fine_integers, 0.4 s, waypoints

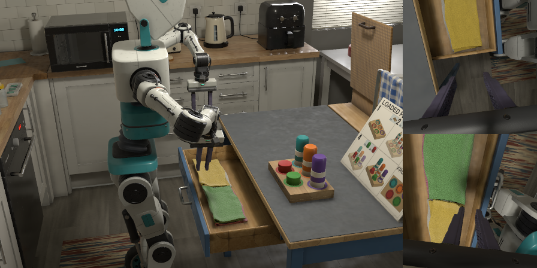R 247 -200 860, -10 23 -97, -99 -4 9, 24. L 306 161 936, -2 -3 -100, -100 -2 2, 60. Base. Camera 3 -1851 1776, 13 90 -42, 99 -16 -3
24656,-19972,86046,-21716,21075,3556,2423,30591,16099,93623,22153,-21723,65,6004,0,0,0

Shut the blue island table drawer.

23736,-22976,86171,-21500,20807,4031,2423,32899,20896,96980,22386,-21957,-15,6004,-3,1,2
